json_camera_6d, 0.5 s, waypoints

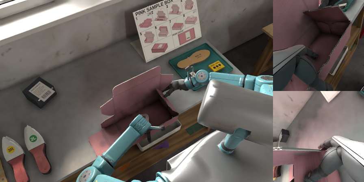R 125 17 1282, -80 55 -24, -36 -12 92, 89, tips 16 -4 125, 21 102 125, 4 99 126. L 54 191 1229, 19 67 72, 13 71 -69, 96, tips 15 7 123, 21 -105 125, 4 -107 125. Base. Camera 1931, 0 -57 -82
{"right": {"position": [0.125, 0.017, 1.282], "rotation": [-0.484, -0.824, -0.296, -0.361, -0.121, 0.925], "gripper": 0.089, "thumb": [0.016, -0.004, 0.125], "index": [0.021, 0.102, 0.125], "middle": [0.004, 0.099, 0.126]}, "left": {"position": [0.054, 0.191, 1.229], "rotation": [0.972, -0.228, -0.051, 0.130, 0.708, -0.694], "gripper": 0.096, "thumb": [0.015, 0.007, 0.123], "index": [0.021, -0.105, 0.125], "middle": [0.004, -0.107, 0.125]}, "base": [0.000, 0.000, 0.000]}

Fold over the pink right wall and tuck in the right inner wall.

{"right": {"position": [0.118, 0.030, 1.280], "rotation": [-0.481, -0.779, -0.403, -0.247, -0.320, 0.914], "gripper": 0.086, "thumb": [0.015, -0.003, 0.124], "index": [0.021, 0.101, 0.125], "middle": [0.003, 0.095, 0.126]}, "left": {"position": [0.053, 0.199, 1.234], "rotation": [0.971, -0.235, -0.047, 0.130, 0.681, -0.720], "gripper": 0.095, "thumb": [0.015, 0.011, 0.123], "index": [0.021, -0.106, 0.124], "middle": [0.002, -0.115, 0.124]}, "base": [0.000, 0.000, 0.000]}
